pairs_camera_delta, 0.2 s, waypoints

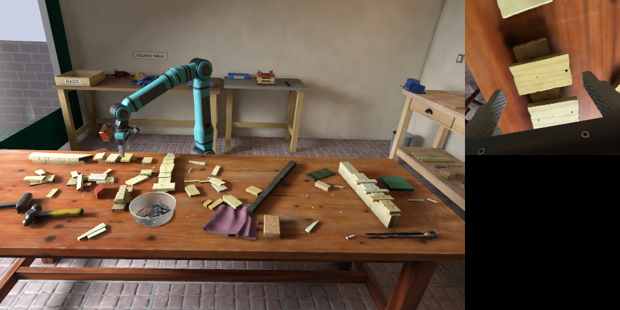R -596 -24 1626, -4 90 43, 2 44 -90, 99. Base. Camera 1543, 4 -90 -44

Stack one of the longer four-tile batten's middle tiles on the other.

position x=+4 y=+29 z=+14 rotation rx=+0.3 ry=+0.5 rz=-0.2 | base forward=+0 left=+0 turn_left=+0.0
